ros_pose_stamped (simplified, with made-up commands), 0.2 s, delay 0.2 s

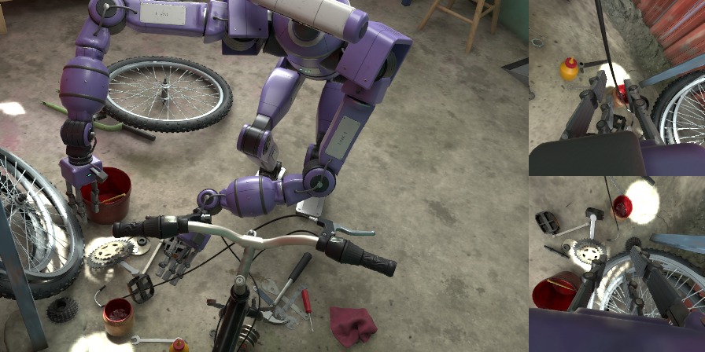R 645 -473 364, 20 10 -97, 86 -50 12, 38. L 680 -210 229, 86 -20 -47, 21 -70 68, 29. Camera 1585 236 1664, -69 -15 -71, -31 95 10
right_pose: {position: {x: 0.6454, y: -0.4732, z: 0.3636}, orientation: {x: 0.859, y: 0.499, z: 0.113, w: 0.006}}
right_gripper: {position: 0.0382}
left_pose: {position: {x: 0.6797, y: -0.2105, z: 0.2289}, orientation: {x: 0.813, y: 0.275, z: 0.437, w: 0.269}}
left_gripper: {position: 0.0288}

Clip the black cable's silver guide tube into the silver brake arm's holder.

right_pose: {position: {x: 0.6455, y: -0.4732, z: 0.3635}, orientation: {x: 0.859, y: 0.499, z: 0.113, w: 0.006}}
left_pose: {position: {x: 0.7136, y: -0.2166, z: 0.2099}, orientation: {x: 0.815, y: 0.270, z: 0.438, w: 0.266}}
left_gripper: {position: 0.0244}
